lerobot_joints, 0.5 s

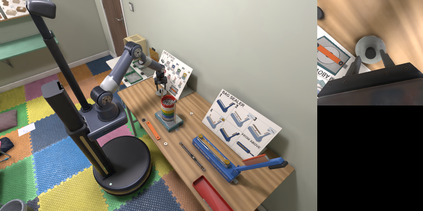R joints -11 62 71 0 47 126, 584 101 50, 0 -1 -100, -91 42 0, 58. Torso joints 535. Base. Camera -30 -898 1051, 34 60 -72, 83 -55 -6
{"j1.pos": -11.0, "j2.pos": 62.2, "j3.pos": 70.9, "j4.pos": -0.4, "j5.pos": 46.8, "j6.pos": 126.3, "grip.pos": 52, "t1.pos": 534.6, "forward.pos": 0.0, "left.pos": 0.0, "turn_left.pos": 0.0}

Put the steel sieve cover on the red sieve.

{"j1.pos": -11.0, "j2.pos": 65.0, "j3.pos": 70.2, "j4.pos": -0.4, "j5.pos": 44.7, "j6.pos": 126.4, "grip.pos": 52, "t1.pos": 534.6, "forward.pos": 0.0, "left.pos": 0.1, "turn_left.pos": 0.0}
